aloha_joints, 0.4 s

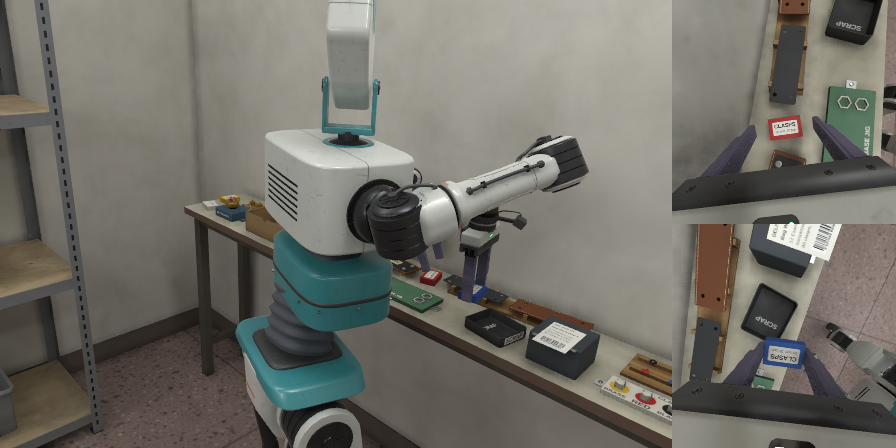R joints 108 8 -119 94 -72 64 -42, 428 -7 918, 1 0 -100, -88 -48 0, 69. L joints 43 56 -46 96 75 -76 -25, 509 282 864, 20 -29 -93, -81 -59 0, 104. Torso joints 390. Base. Camera -404 -955 1518, 40 85 -34, 91 -42 4
[0.749, 0.974, -0.799, 1.682, 1.309, -1.328, -0.439, 0.81, 1.891, 0.139, -2.074, 1.641, -1.259, 1.118, -0.726, 0.54, 0.390, 0.000, 0.000, 0.000]

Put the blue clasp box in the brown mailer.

[0.725, 0.967, -0.807, 1.667, 1.294, -1.298, -0.451, 0.81, 1.892, 0.139, -2.073, 1.641, -1.259, 1.119, -0.726, 0.51, 0.390, 0.000, 0.000, 0.000]
